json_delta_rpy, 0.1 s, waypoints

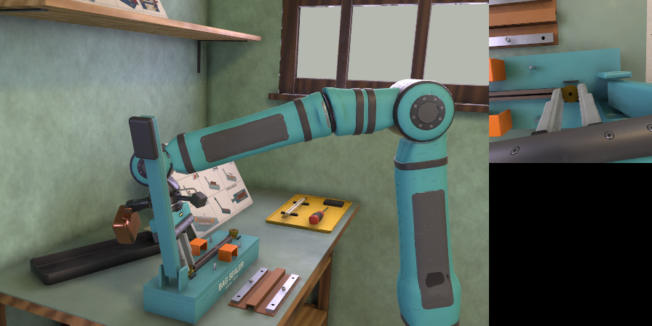R 470 367 889, -29 -14 -95, -42 91 0, 22. Camera -185 1004 1305, 61 -77 -21, -78 -63 3

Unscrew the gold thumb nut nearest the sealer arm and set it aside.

{"arm": {"position": {"x": 1.8, "y": 1.6, "z": -1.5}, "rotation": {"roll": 0.6, "pitch": -0.8, "yaw": -16.0}, "grip": 0.29}}
